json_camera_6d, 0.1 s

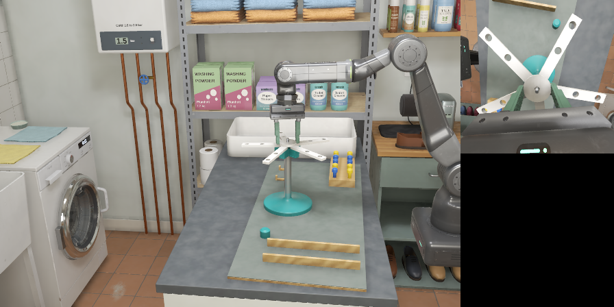R 191 -45 1691, 4 97 22, -100 5 -1, 54. Base. Camera 819, -4 -93 -36
{"arm": {"position": [0.191, -0.045, 1.691], "rotation": [0.022, 0.218, -0.976, -0.999, 0.047, -0.012], "gripper": 0.054}, "base": [0.000, 0.000, 0.000]}

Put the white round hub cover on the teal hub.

{"arm": {"position": [0.191, -0.044, 1.691], "rotation": [0.022, 0.216, -0.976, -0.999, 0.045, -0.013], "gripper": 0.066}, "base": [0.000, 0.000, 0.000]}
